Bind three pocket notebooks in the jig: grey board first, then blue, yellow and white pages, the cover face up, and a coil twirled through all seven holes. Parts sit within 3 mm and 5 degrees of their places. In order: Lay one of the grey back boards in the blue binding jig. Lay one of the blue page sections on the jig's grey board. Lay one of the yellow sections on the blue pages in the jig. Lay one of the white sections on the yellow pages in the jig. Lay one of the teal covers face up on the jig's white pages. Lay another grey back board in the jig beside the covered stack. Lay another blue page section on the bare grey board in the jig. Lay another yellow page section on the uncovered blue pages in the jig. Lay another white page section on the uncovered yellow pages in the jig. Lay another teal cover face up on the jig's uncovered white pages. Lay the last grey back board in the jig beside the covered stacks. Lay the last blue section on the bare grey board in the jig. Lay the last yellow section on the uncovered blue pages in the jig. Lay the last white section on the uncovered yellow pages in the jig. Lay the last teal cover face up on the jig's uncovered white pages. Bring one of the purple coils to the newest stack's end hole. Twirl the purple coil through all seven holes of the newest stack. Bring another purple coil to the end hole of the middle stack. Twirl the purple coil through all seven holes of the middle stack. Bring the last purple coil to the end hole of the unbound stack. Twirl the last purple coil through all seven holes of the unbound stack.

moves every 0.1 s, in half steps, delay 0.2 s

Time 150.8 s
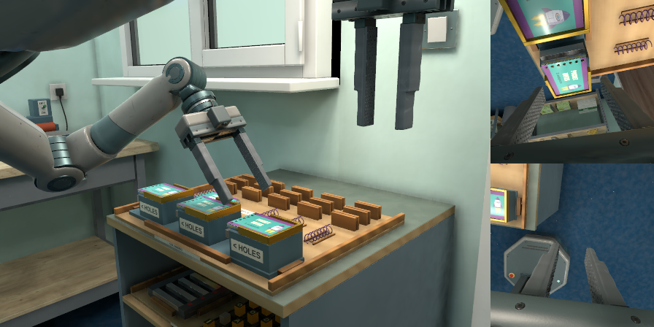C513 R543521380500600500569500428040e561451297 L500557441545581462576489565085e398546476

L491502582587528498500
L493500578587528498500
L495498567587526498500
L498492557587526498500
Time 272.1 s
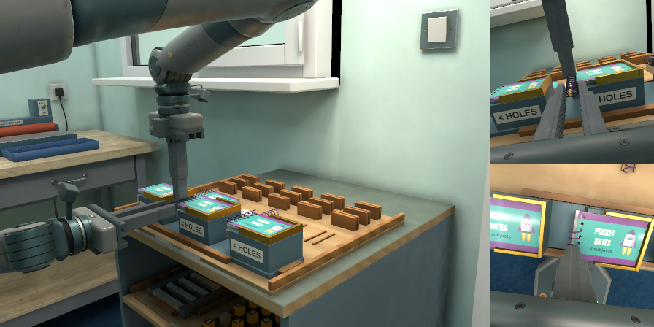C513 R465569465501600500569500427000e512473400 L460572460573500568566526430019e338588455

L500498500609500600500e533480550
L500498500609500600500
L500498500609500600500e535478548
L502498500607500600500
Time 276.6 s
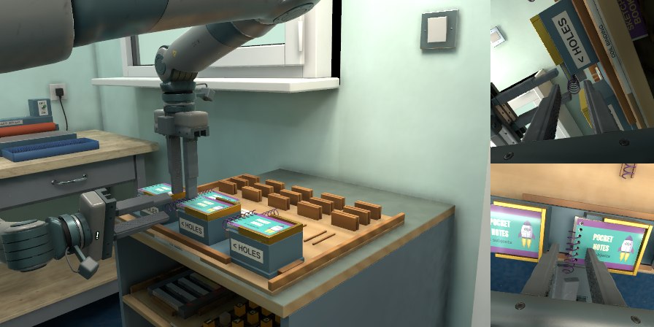C513 R467568466500600499569500427040e512473400 L458572460573500569491599509035e345583467

L498504498391500400500e468516460
L498506498391500400500e470516460
L500506498391498400500
L499506496391498398500e476516455
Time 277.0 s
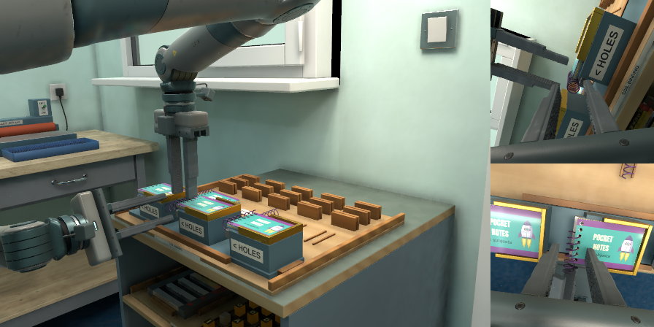C513 R467568466500600499569500427040e512473400 L458572460573501568543577453035e340586460

L501506494391498398500
L503506494391500398500e480514454
L505506491391500398500
L505502493410500416500e489512461
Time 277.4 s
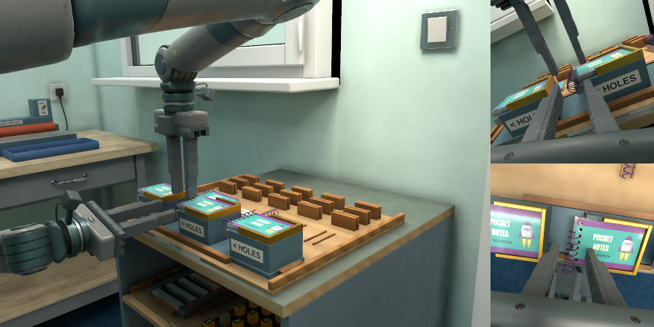C513 R467568466500600499569500427040e512473400 L458574460573501569569506427035e336589452

L503500494442500445500
hold
hold
hold
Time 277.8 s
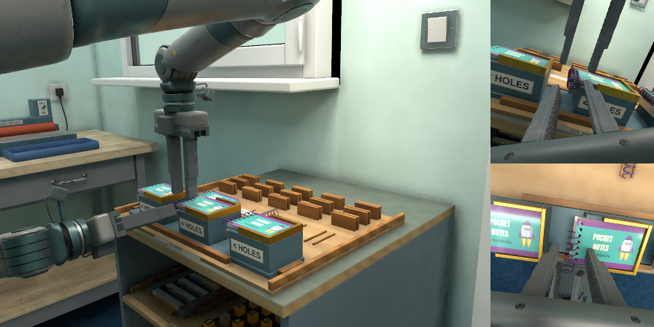C513 R467568466500600499569500427040e512473400 L459574459573500569560453436035e334590447

hold
L500500498500500500477
hold
hold
hold
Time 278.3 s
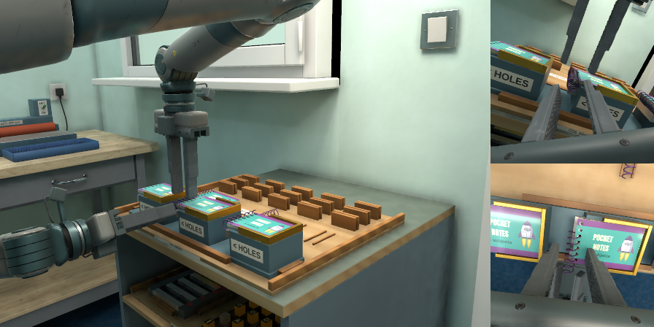C513 R467568466500600499569500427040e512473400 L459574459573500568560452436018e334590447

L498498498505500503500
L498498498521500517500
L496496501542500539500
L496496503569500563500e513490537
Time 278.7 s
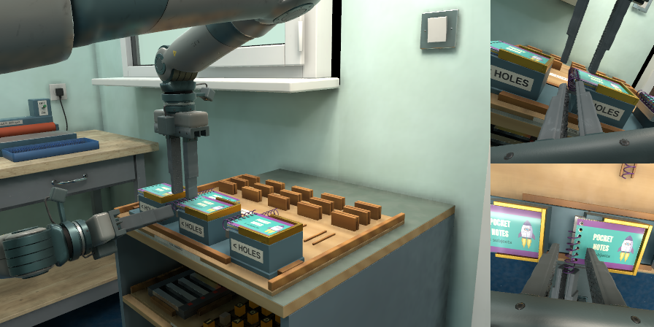C513 R467568466500600499569500427040e512473400 L459574460573500568561453436012e334590447

L495494505590500584500
L495492507604500597500e522482558
L495490505611500602500e524480559
L497488505613500603500e528478559
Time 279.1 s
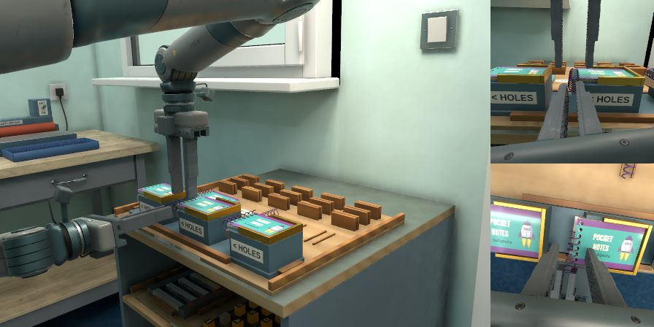C513 R467568466500600499569500427040e512473400 L458574460573500569569502427012e336588453

L498488502613500603500e530478554
L500488500611500604500e533480550
R499498496 L502488500612500606500e535480548
L504488497614500605500e539480545
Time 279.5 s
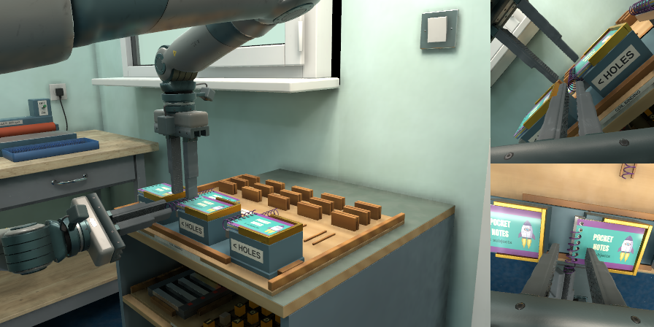C513 R467568466500600499569500427040e512473400 L458572461573500569545576453012e340585462

L506488497614500605500e541480545
L505490495614500605500e544480542
L507490493613500603500e546478540
L509492491613500603500e548478538
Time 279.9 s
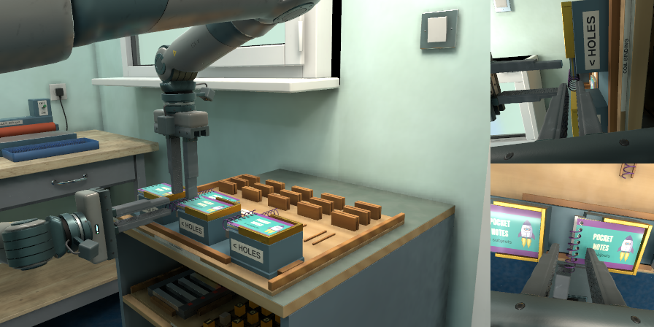C513 R467568466500600499569500427040e512473400 L459571461573500569490599510012e346582469

L509494491611500604500e550478538
L509498491612500606500e552476537
L509500493612500606500e551476535
L509502493614500605500e551472535
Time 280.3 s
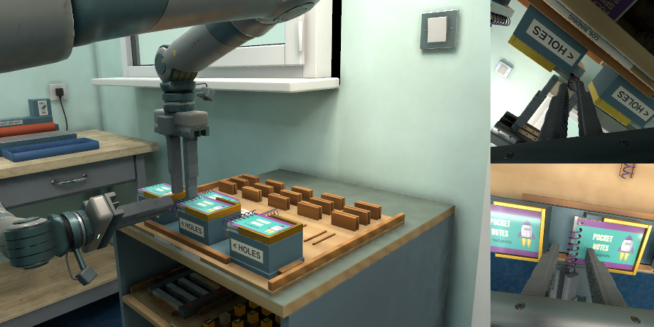C513 R467568466500600499569500427040e512473400 L460570460573500569443555561012e354578475

R500498498 L507504493614500605500e553472535
L505506493614500605500e553470535
L505508495612500606500
L504508497612500606500e553466533
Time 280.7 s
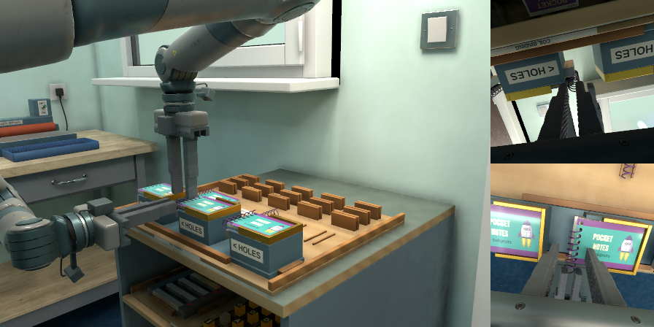C513 R467568466500600499569500427040e512473400 L461571459572500569434473570012e362574480

L502508498607500600500e551464531
L502506500579500572500
L500504498544500542500
L500500498
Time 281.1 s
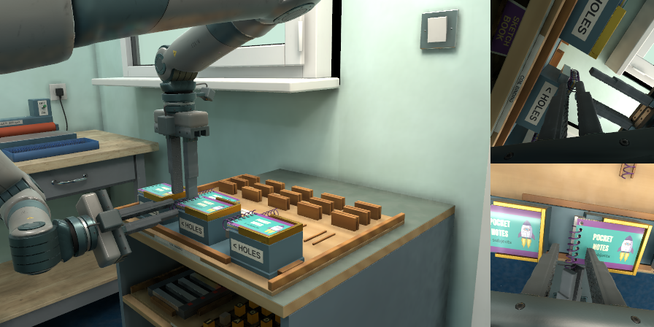C513 R467568466500600499569500427040e512473400 L462572459572500569469411533012e370569485

hold
L500498498
hold
L500498498500500500523
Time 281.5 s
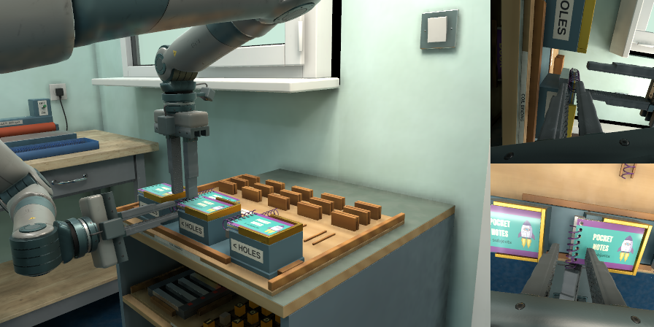C513 R467568466500600499569500427040e512473400 L462573459572500569480404521012e371568485

hold
hold
hold
hold
